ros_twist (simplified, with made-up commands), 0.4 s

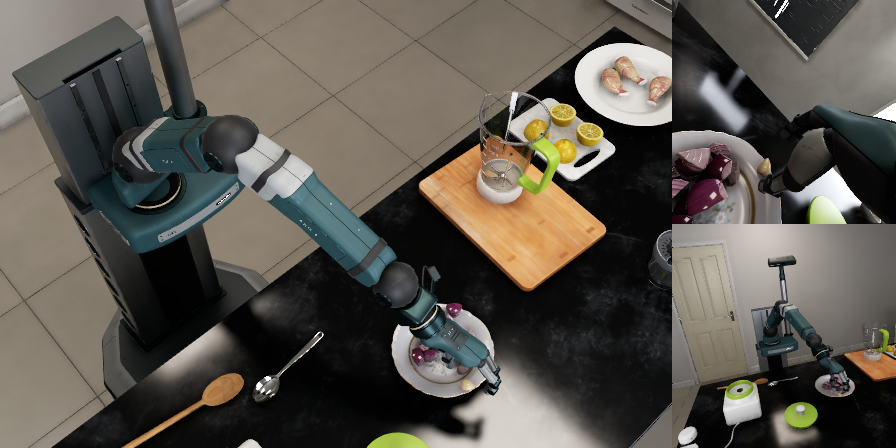R 793 179 983, 21 6 -98, 96 19 22, 67, tips 15 5 125, 21 87 126, 4 87 125. Camera 1114 -378 2320, -44 36 -82, 66 75 -3

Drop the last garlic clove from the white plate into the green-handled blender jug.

twist: {linear: {x: 0.001, y: 0.009, z: 0.000}, angular: {x: 0.06, y: -0.02, z: -0.05}}
gripper: {position: 0.034}
thumb: {thumb_x: 0.000, thumb_y: 0.035, thumb_z: 0.000}
index: {index_x: 0.000, index_y: -0.028, index_z: 0.000}
middle: {middle_x: 0.000, middle_y: -0.028, middle_z: 0.000}
